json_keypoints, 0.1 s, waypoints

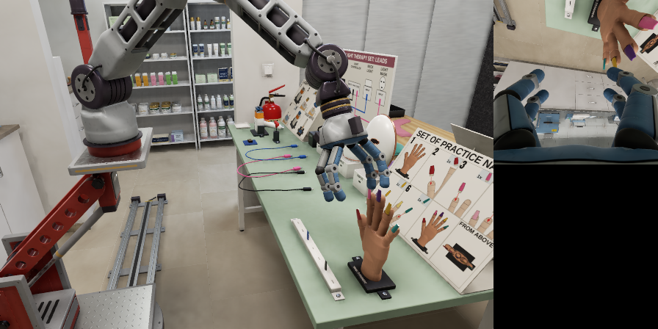R 743 -508 276, 12 -47 -87, 97 24 0, 92, tips 18 -54 147, 18 54 147, -18 54 146, -18 -54 146. Base. Camera 427 -1014 577, 17 90 -40, 98 -20 -3
{"arm": {"points": [729.2, -450.7, 380.7, 689.0, -520.9, 275.9, 797.7, -494.3, 276.1], "thumb": [18.3, -53.9, 146.6], "index": [18.4, 54.0, 146.8], "middle": [-18.4, 54.0, 146.4], "ring": [-18.4, -54.0, 146.4]}, "base": [0.0, 0.0, 0.000]}

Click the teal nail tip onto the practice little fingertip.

{"arm": {"points": [718.4, -422.3, 388.1, 684.7, -498.5, 284.9, 791.7, -462.4, 285.1], "thumb": [18.3, -54.6, 146.6], "index": [18.4, 54.4, 146.8], "middle": [-18.4, 54.3, 146.4], "ring": [-18.4, -54.3, 146.4]}, "base": [0.0, -0.2, -0.001]}
